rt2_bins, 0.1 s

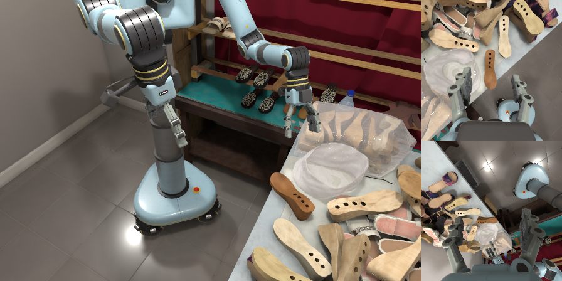R 644 -48 485, -3 13 -99, -96 -26 0, 104. L 565 375 308, 49 1 -87, 2 -100 0, 78. Camera 1144 -100 895, -71 21 -67, 29 96 0

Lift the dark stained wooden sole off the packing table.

0 128 129 122 128 128 128 0 128 128 121 128 128 128 64
